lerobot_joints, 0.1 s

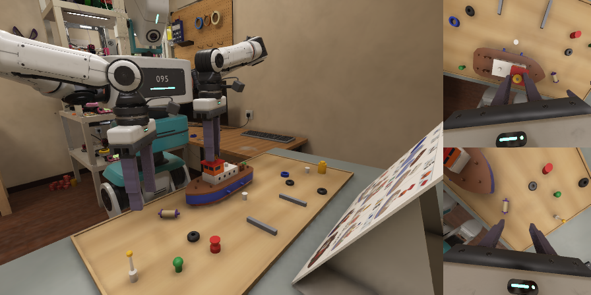R joints 117 54 -120 118 -79 77 19, 400 -244 919, 0 0 -100, 64 -77 0, 70. L joints 110 10 -103 96 -71 79 104, 400 -17 956, 0 0 -100, 38 -93 0, 34. Torso joints 339. Base. Camera 837 -449 1161, -65 70 -29, 74 67 -3
{"right_j1.pos": 117.0, "right_j2.pos": 54.1, "right_j3.pos": -119.6, "right_j4.pos": 117.6, "right_j5.pos": -79.4, "right_j6.pos": 76.8, "right_j7.pos": 18.7, "right_grip.pos": 55, "left_j1.pos": 110.2, "left_j2.pos": 9.6, "left_j3.pos": -103.1, "left_j4.pos": 95.9, "left_j5.pos": -70.7, "left_j6.pos": 78.9, "left_j7.pos": 104.3, "left_grip.pos": 27, "t1.pos": 338.6, "forward.pos": 0.0, "left.pos": 0.0, "turn_left.pos": 0.0}

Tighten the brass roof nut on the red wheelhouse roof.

{"right_j1.pos": 117.0, "right_j2.pos": 54.1, "right_j3.pos": -119.6, "right_j4.pos": 117.6, "right_j5.pos": -79.5, "right_j6.pos": 76.8, "right_j7.pos": 18.7, "right_grip.pos": 55, "left_j1.pos": 111.7, "left_j2.pos": 9.2, "left_j3.pos": -104.8, "left_j4.pos": 96.0, "left_j5.pos": -69.2, "left_j6.pos": 77.4, "left_j7.pos": 123.7, "left_grip.pos": 27, "t1.pos": 338.6, "forward.pos": 0.0, "left.pos": 0.0, "turn_left.pos": 0.0}
